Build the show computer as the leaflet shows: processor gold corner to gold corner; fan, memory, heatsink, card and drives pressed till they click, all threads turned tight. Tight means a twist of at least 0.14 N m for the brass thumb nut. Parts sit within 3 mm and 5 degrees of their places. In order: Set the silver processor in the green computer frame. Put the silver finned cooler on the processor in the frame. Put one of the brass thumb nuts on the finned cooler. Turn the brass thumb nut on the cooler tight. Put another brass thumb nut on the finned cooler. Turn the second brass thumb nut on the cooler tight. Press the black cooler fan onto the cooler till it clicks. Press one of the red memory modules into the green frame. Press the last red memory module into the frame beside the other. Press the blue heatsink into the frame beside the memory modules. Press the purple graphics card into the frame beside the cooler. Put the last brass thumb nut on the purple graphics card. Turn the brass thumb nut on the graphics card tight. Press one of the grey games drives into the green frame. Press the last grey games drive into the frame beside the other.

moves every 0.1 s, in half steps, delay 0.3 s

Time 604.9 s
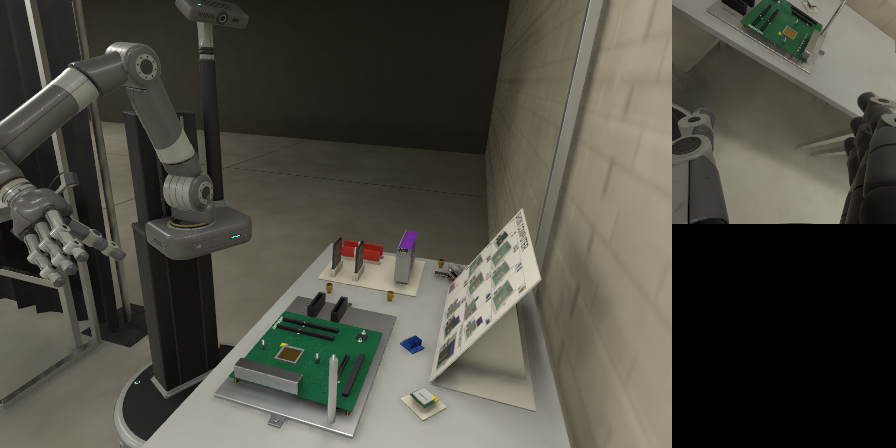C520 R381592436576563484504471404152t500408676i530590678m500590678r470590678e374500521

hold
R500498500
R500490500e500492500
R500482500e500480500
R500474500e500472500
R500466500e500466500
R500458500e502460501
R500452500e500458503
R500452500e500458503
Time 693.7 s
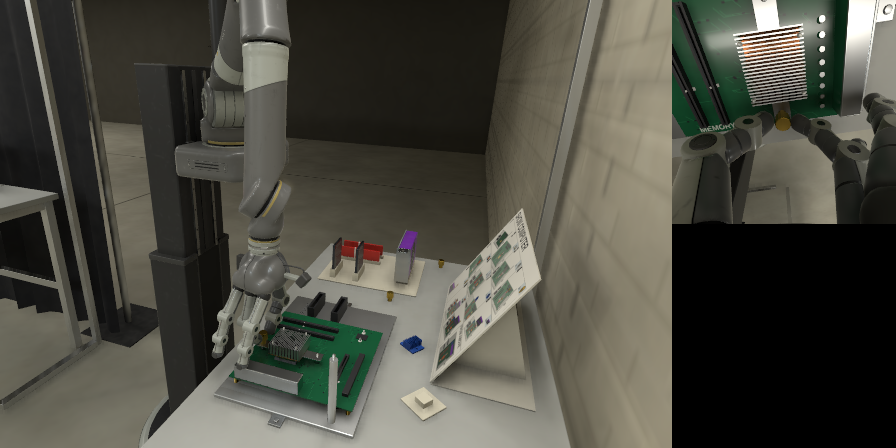C520 R467625428497600495458494409019t500476675i530595676m500518677r470595676e465460455

R500500500500484500500t500499500i500518488r500516490
Ri500514489m500501501r500514490
Ri500510492r500512491
Rt500503500i500508494m500497500r500509493
Rt500504501i500504497m500495500r500505496
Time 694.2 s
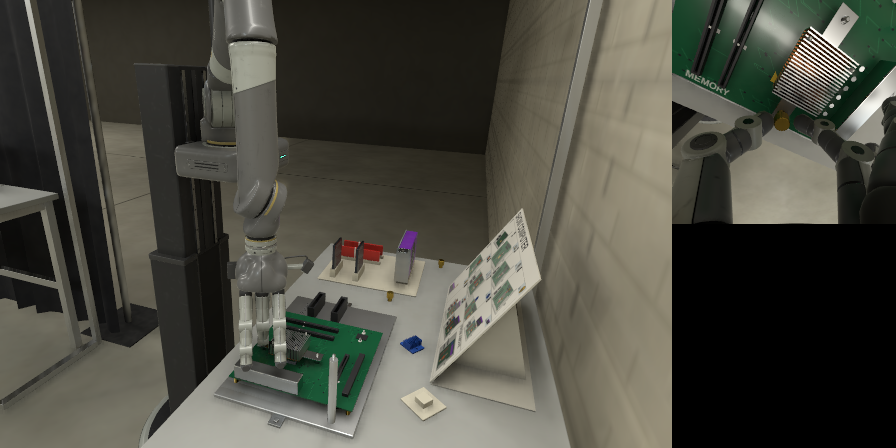C520 R467625427501600494518494402023t500476675i530613666m500522677r470611667e459460453

Rm500495500
Rt500499500m500495500
Rm500495500
Rm500495500
Rt500507498i500499501m500493497r500499501
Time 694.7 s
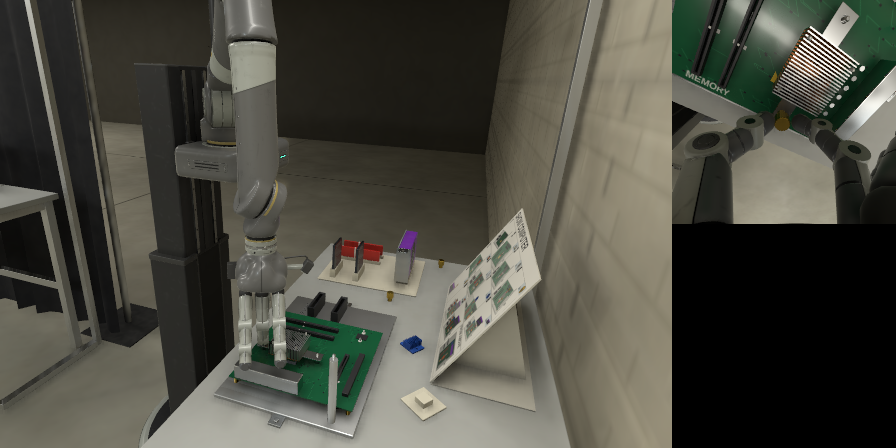C520 R467625427501600494517494402018t500478676i530625657m500518678r470625657e459460453

Rt500516494i500495504m500480490r500496503
Rt500525490i500493506m500468482r500493506
Rt500525489i500493506m500464479r500493506
R500498500500502500500t500525489i500492506r500492506
R500498500500520500500i500492506r500492506
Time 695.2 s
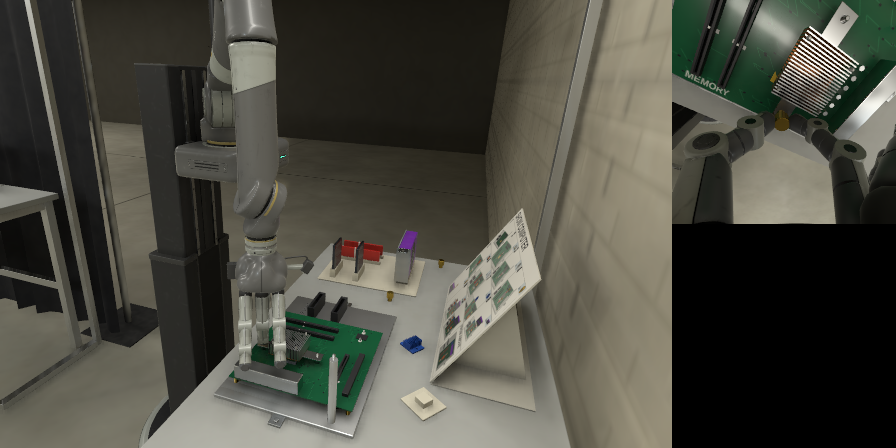C520 R467625427501600494517494402012t500479675i530622660m500514678r470622659e459460453

R500498500500538500500i500492506r500492506
R500498500500544500500i500492505r500492505
R500498500500544500500i500492505r500493505
R500498500500546500500
R500498500500542500500i500494503r500497502
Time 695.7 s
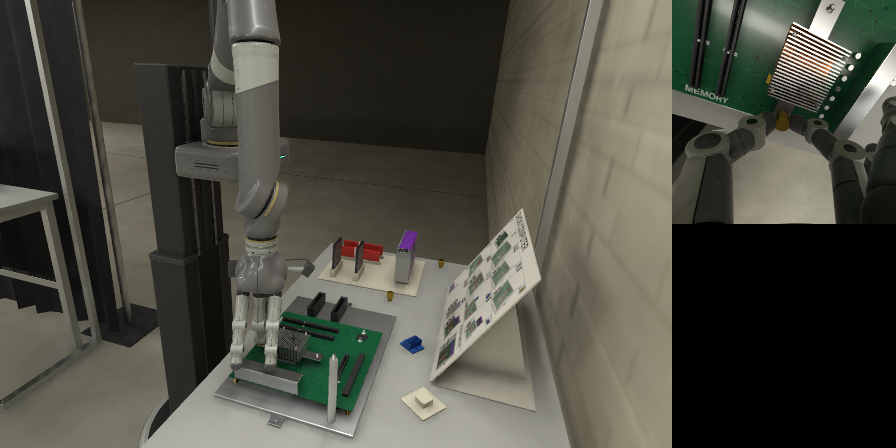C520 R467626427499600494498494400011t500480675i530611668m500514677r470611668e460460454

R500498500500526500500r500501499
hold
Ri500496502r500501499
Ri500496502r500497501
hold
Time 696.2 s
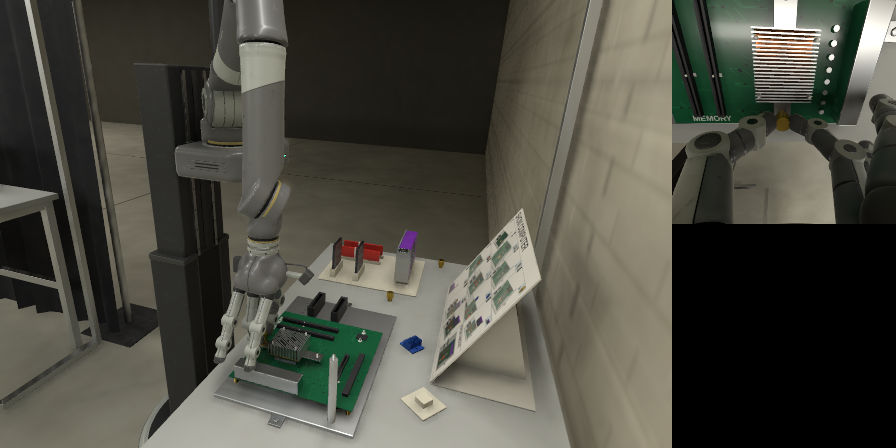C520 R467625427498600495466494406011t500480675i530600674m500514677r470605672e464461455

Ri500497501r500495502
Rr500494503
R500496500r500494503
Ri500499500r500494503
hold
hold
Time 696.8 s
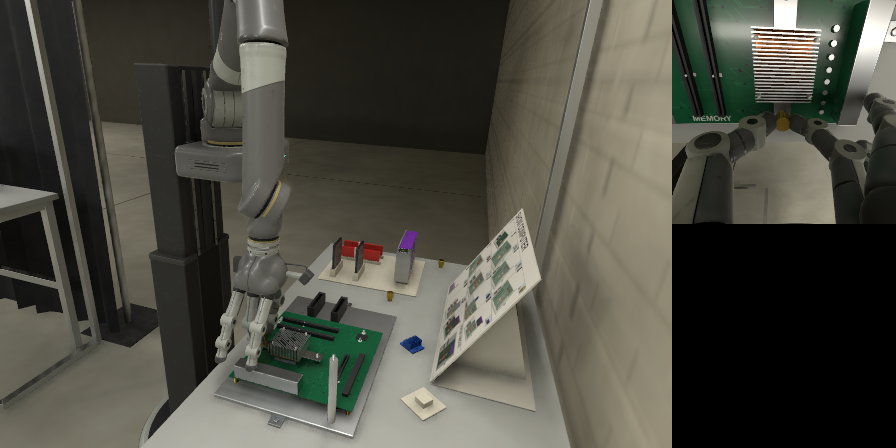C520 R467625427498600495467494406011t500480675i530595676m500514677r470600674e464461455

R500496500500500500500t500512495m500481491r500500499
R500496500500498500500t500501500m500499500r500502499
R500496500500496500500t500499500m500501500
R500498500500492500500t500498500m500502500
R500500500500486500500t500497499m500503499
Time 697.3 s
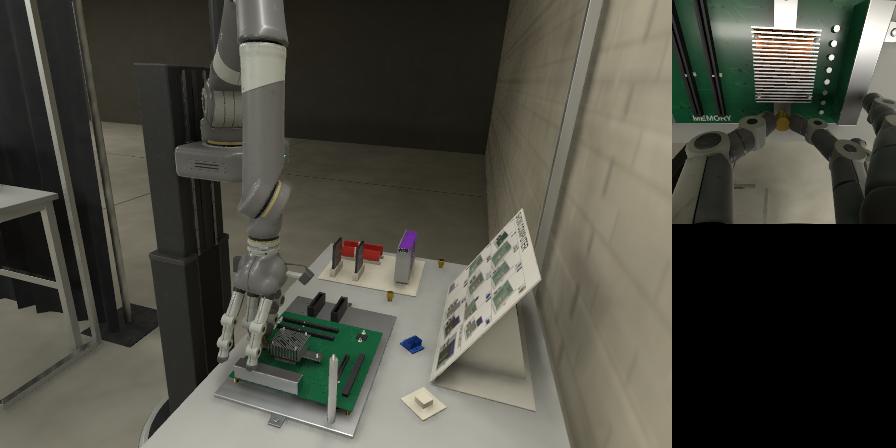C520 R467625427498600495467494406011t500480675i530594676m500514678r470594676e464460455

R500500500500480500500
R499500502500468500500t500498500m500502500
R499500502500456500500t500499500i500509496m500504500r500508496
R500500500500450500500t500500501i500519489r500516491
R500500500500454500500i500520489r500516490
